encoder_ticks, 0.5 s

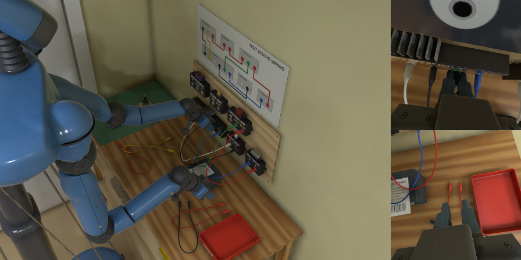R joints 0 -4 114 0 -74 0, 530 -215 171, 57 0 -82, 0 -100 0, 22. L joints -9 39 46 -6 -50 11, 771 128 141, 57 0 -82, 0 -100 0, 10. Torso joints 784. Base. Camera -58 -1029 1437, 40 62 -68, 84 -54 0
2046,2000,3340,2045,1201,2050,22,1948,2490,2572,1976,1474,2177,10,784,0,0,2048

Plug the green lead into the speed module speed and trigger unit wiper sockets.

2046,2000,3340,2045,1202,2049,22,1949,2489,2574,1977,1473,2176,22,784,0,0,2048
